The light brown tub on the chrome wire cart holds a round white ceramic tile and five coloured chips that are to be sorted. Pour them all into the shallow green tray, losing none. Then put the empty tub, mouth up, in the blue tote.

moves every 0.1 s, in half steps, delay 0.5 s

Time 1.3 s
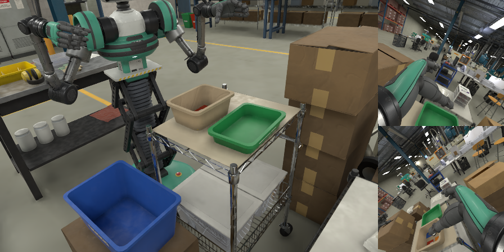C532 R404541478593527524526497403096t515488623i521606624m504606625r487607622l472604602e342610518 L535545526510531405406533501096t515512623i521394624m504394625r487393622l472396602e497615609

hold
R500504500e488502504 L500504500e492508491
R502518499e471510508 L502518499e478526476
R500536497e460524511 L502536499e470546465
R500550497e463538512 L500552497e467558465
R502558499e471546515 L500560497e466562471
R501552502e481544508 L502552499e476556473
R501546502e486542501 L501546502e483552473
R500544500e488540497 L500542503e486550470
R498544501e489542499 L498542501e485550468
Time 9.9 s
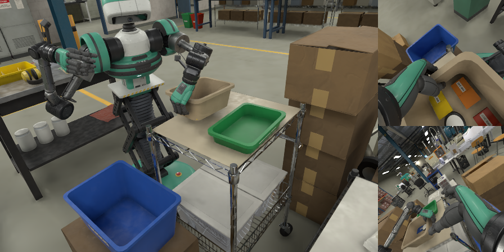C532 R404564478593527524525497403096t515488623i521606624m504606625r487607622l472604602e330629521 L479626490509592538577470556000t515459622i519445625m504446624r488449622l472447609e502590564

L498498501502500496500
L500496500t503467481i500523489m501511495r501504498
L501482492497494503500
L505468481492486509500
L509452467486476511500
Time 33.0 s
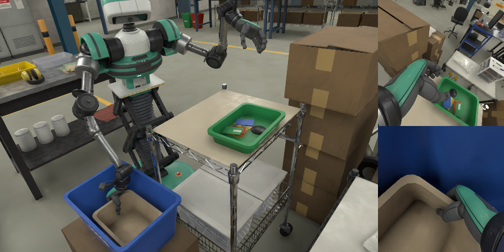C532 R395731449512592462420531551000t516539623i520553625m504551624r489549620l473551610e373619497 L556575514494565424402482493056t515489624i521418625m504418625r487417622l473416609e523606599

Rt500499499i499502500m500502500r500502500l500502500
Rt500499499i500502500m500503500r500503500l500503500
R498502501t500497500i500504500m500504500r500504500l500505500
R498500501t499491501i500511500m500511501r500509500l499513500
R497488503t499484501i500515500m500515501r500513501l500519500
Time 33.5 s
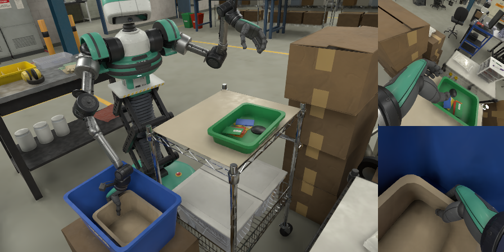C532 R395732449512592463420531551001t516536624i521553625m504552624r488549620l473551610e373620497 L556575514494565424402482493056t515489624i521418625m504418625r487417622l473416609e523607599

R495472504t499478500i500517500m500516501r500517501l499519500
R491456505t500478499i500517500m500517500r500518501l500515500
R489446509t500490500m500513500l501511499
R489434509t500499500r499511500l501508499
R491422508e448440477
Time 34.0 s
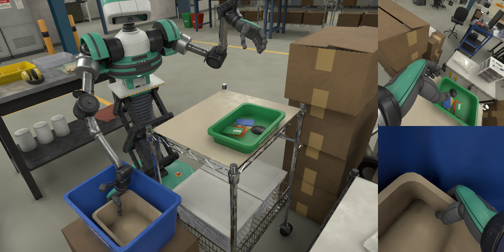C532 R395733449512592463420531551017t516530624i520562625m504561624r488557620l472562610e374620497 L556575513494565424402482493056t515489624i521418625m504418625r487417622l473416609e523606599

R495410504
R498400501
R500392500i501500500
R500390500
R500392500
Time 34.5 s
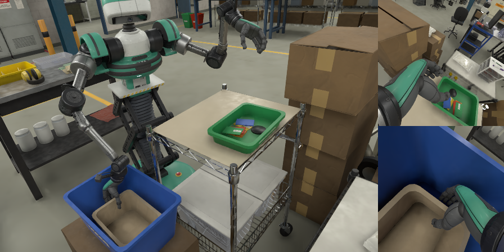C532 R393719451512592462420531551057t515510624i520582625m504582625r488580622l473584609e363611492 L556575513494565424402482493056t515489624i521418625m504418625r487417622l473416609e523606599

R502400499
R502420499
R502444499
R499472498
hold
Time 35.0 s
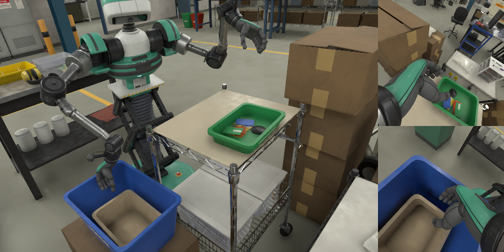C532 R393693451512592462420532550056t515511624i521582625m504582625r487582621l473585609e350596489 L556575513494565424402482493056t515489624i521418625m504418625r487417622l473416609e523607599

R500498500
hold
hold
hold
hold
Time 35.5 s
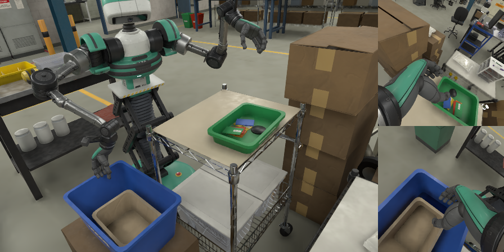C532 R393678451512592462420531551056t515511624i521582625m504582625r487582621l473585609e343589490 L556575513494565424402482493056t515489624i521418625m504418625r487417622l473416609e523607599

hold
hold
hold
hold
R500500500
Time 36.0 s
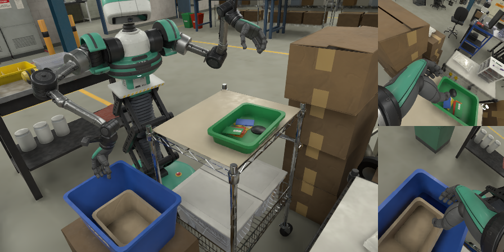C532 R393678451512592462420531551056t515511624i521582625m504582625r487582621l473585609e343589490 L556575513494565424402482493056t515489624i521418625m504418625r487417622l473416609e523607599

hold
hold
hold
hold
hold
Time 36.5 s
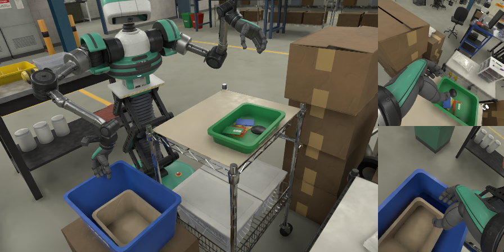C532 R393678451512592462420531551056t515511624i521582625m504582625r487582621l473585609e343589490 L556575513494565424402482493056t515489624i521418625m504418625r487417622l473416609e523607599

done
